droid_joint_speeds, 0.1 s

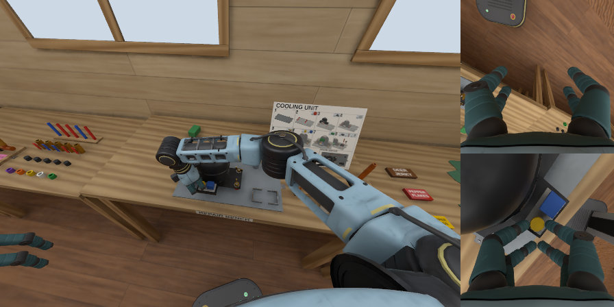R joints 80 1 -95 67 75 -91 -124, 492 9 92, 4 -21 -98, -98 -21 0, 22, tips 19 -19 130, 19 19 131, -19 8 127, -19 -9 127. L joints 67 108 -61 131 100 -91 -54, 307 400 234, -1 -1 -100, -18 98 0, 91, tips 18 54 131, 19 -53 131, -19 -53 131, -19 54 131. Torso joints 772. Base. Camera 130 -21 624, 67 -20 -72, -28 -96 0

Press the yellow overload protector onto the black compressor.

[0.22, 0.12, 0.18, 0.25, 0.13, -0.26, 0.06, 0.79, 0.000, 0.000, 0.000, 0.000, 0.000, 0.000, 0.000, 0.026, 0.007, 0.000, -0.021, 0.007, -0.20, -1.03, 0.05, -0.69, -0.50, -0.17, 1.25, 0.16, 0.000, 0.000, 0.000, 0.000, 0.000, 0.000, 0.000, 0.000, 0.000, 0.000, 0.000, 0.000, 0.001, 0.000, 0.000, 0.00]
